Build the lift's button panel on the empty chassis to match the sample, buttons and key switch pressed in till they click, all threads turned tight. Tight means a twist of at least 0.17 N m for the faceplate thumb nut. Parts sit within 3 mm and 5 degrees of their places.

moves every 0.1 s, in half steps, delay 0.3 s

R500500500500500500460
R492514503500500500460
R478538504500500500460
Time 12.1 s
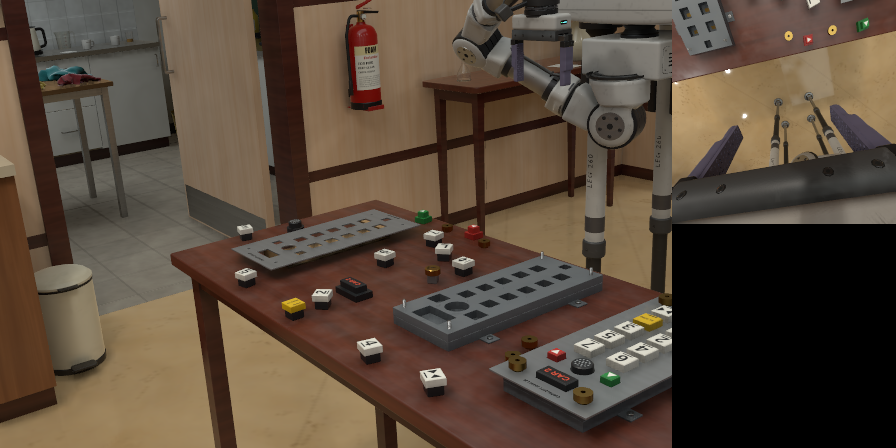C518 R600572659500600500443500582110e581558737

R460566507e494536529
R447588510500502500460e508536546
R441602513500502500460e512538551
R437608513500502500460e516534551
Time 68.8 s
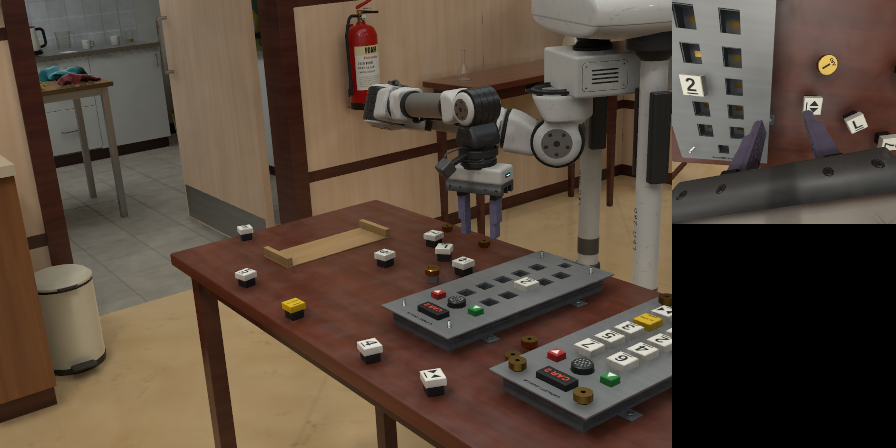C518 R560630605500600500421500561048e525584693

R472528569502480500500
R481538540502488500500
R493542517
R500528502500498500500
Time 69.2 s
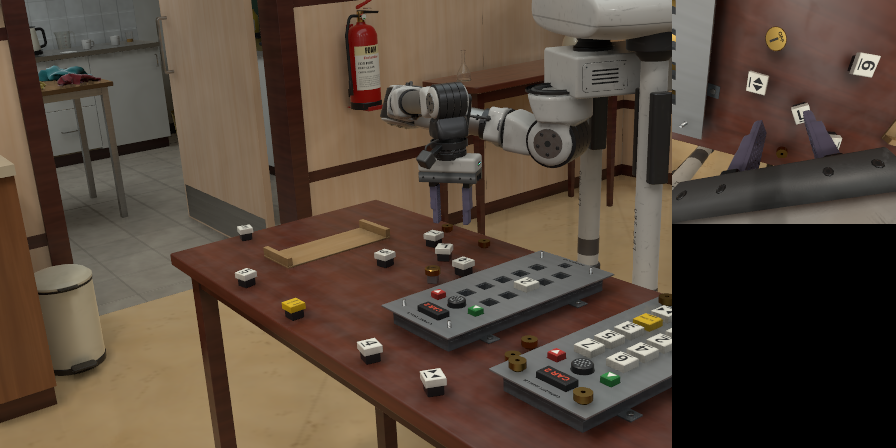C518 R550631629500600499409500541048e536590720

hold
hold
hold
R498518504
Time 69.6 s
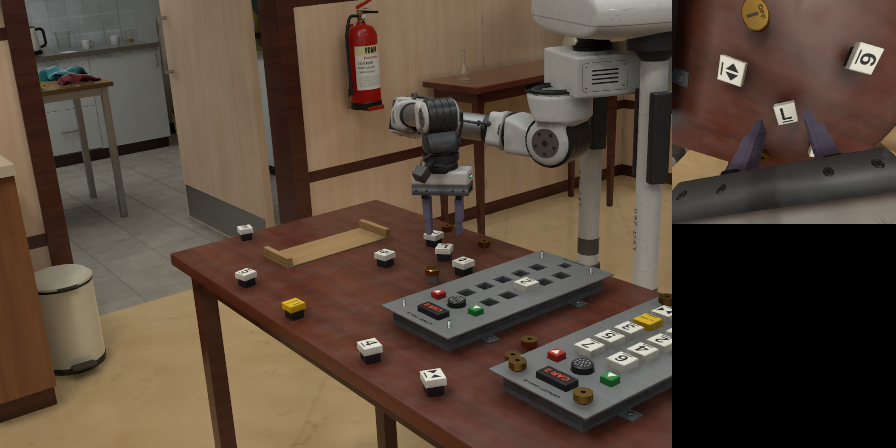C518 R547639636500600500406500533048e540597726

R497536506
R498540504
R500534502
R500520500
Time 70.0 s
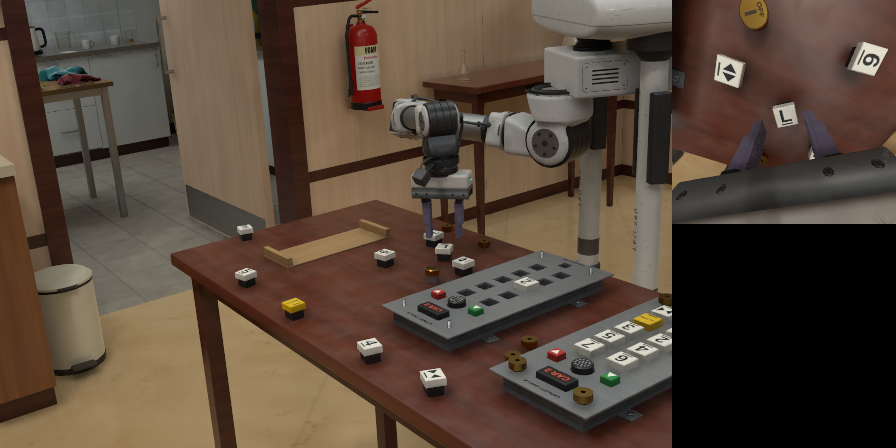C518 R546642636500600500406500533048e540598726

hold
hold
R500498500500500500474
hold
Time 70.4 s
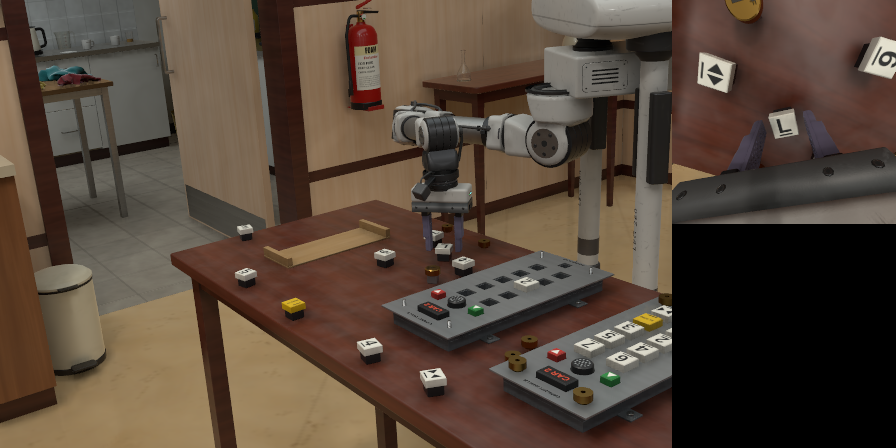C518 R546648637500600500406500533048e540602727

hold
hold
hold
hold
hold
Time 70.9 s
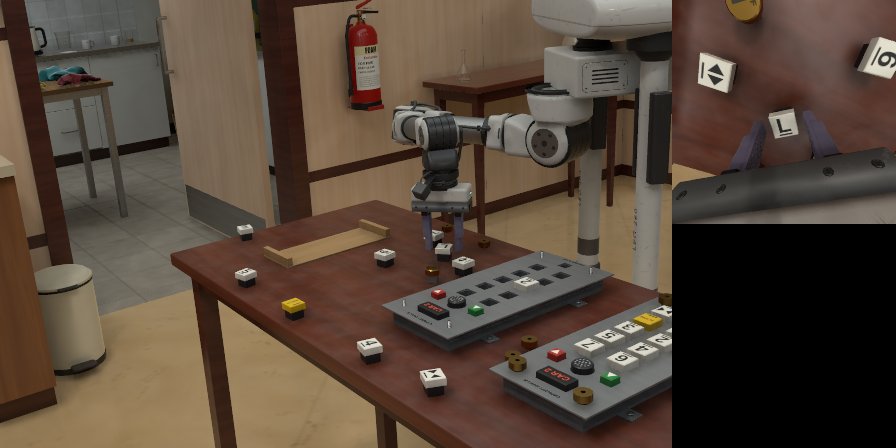C518 R546647637500600500406500533047e540602727

hold
R500474500
R498446498500500500504
R490424481500502500500
R485420461502508500500
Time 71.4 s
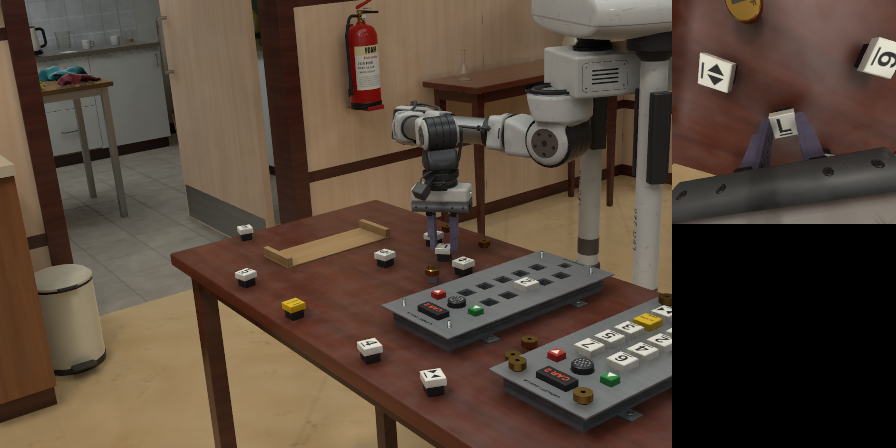C518 R546647637500600500406500533029e540602727

R500448428502518500500
R522482400500526500500
R547500392500532500500
R568502396500534500500
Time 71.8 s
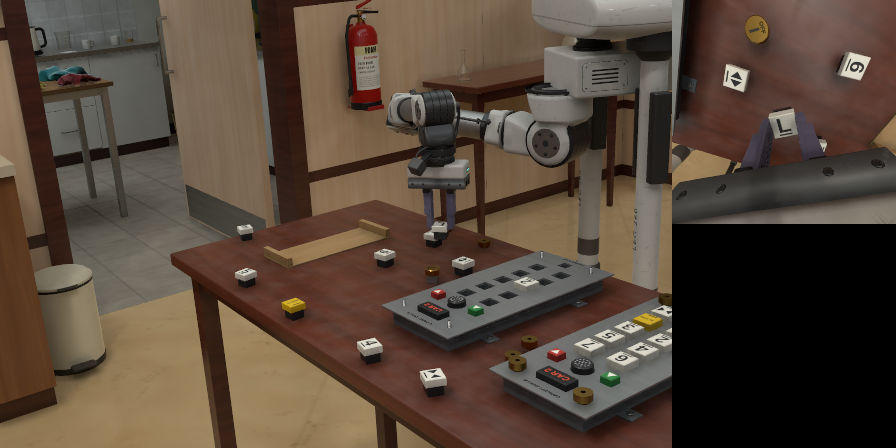C518 R544633633500600500407500536029e537592722

R578502401498534500500
R582502405498534500500
R582500407498534500500
R583502409500534500500
